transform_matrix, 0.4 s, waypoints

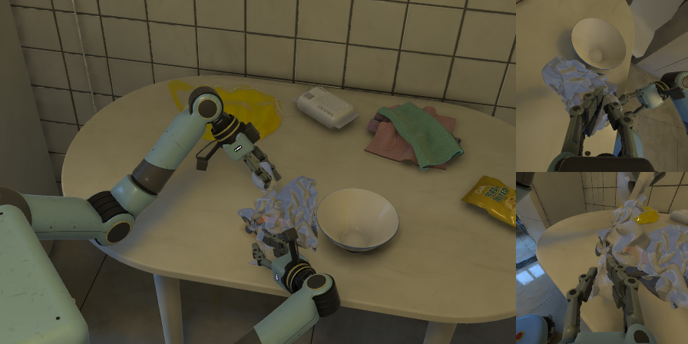R 596 110 66, 3 96 -29, 100 -4 -1, 16. L 662 170 179, 39 -52 -76, -49 -82 31, 0. Camera 15 -733 1234, 41 61 -68, 83 -55 1
right matrix: 0.019 0.999 0.032 0.596 0.292 -0.036 0.956 0.110 0.956 -0.009 -0.293 0.066; gripper: 0.016
left matrix: 0.778 -0.491 0.393 0.662 -0.252 -0.816 -0.520 0.170 0.576 0.306 -0.758 0.179; gripper: 0.000

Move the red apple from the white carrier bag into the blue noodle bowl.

right matrix: 0.019 0.999 0.031 0.597 0.292 -0.036 0.956 0.110 0.956 -0.009 -0.293 0.065; gripper: 0.008
left matrix: 0.778 -0.491 0.393 0.662 -0.252 -0.816 -0.520 0.171 0.576 0.306 -0.758 0.178
